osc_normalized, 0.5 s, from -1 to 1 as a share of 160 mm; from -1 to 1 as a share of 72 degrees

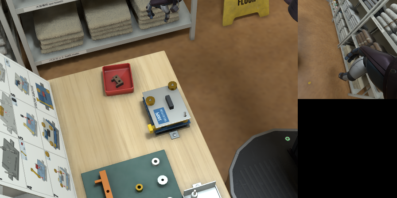R 351 -576 761, -1 0 -100, 69 -73 -1, 42, tips 13 12 104, 20 67 105, 5 67 105, -8 33 56, -18 32 50. Base. Camera 766 552 1923, -18 -56 -81, -94 34 -3

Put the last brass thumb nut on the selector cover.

[-0.108, 0.036, -0.673, 0.006, 0.003, -0.112, -0.05, 0.000, 0.000, 0.000, 0.000, 0.000, 0.000, 0.000, 0.000, 0.000, 0.000, 0.000, 0.000, 0.000, 0.000, 0.000, 0.000, 0.000, 0.000]
